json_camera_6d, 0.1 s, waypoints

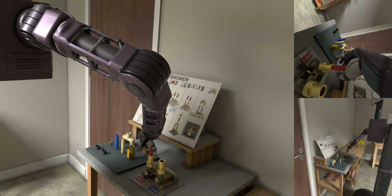R 16 188 919, 35 74 57, -59 -30 75, 25, tips 12 20 105, 20 57 105, 5 57 105, -9 36 50, -18 34 45. Base. Camera 513, 6 -97 -23
{"arm": {"position": [0.016, 0.188, 0.919], "rotation": [-0.726, 0.600, -0.337, -0.593, -0.298, 0.748], "gripper": 0.025, "thumb": [0.012, 0.020, 0.105], "index": [0.020, 0.057, 0.105], "middle": [0.005, 0.057, 0.105], "ring": [-0.009, 0.036, 0.050], "little": [-0.018, 0.034, 0.045]}, "base": [0.000, 0.000, 0.000]}

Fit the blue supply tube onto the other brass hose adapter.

{"arm": {"position": [0.013, 0.155, 0.907], "rotation": [-0.728, 0.596, -0.339, -0.591, -0.296, 0.750], "gripper": 0.029, "thumb": [0.013, 0.019, 0.105], "index": [0.019, 0.059, 0.105], "middle": [0.005, 0.059, 0.105], "ring": [-0.009, 0.034, 0.054], "little": [-0.017, 0.033, 0.049]}, "base": [0.000, 0.000, 0.000]}
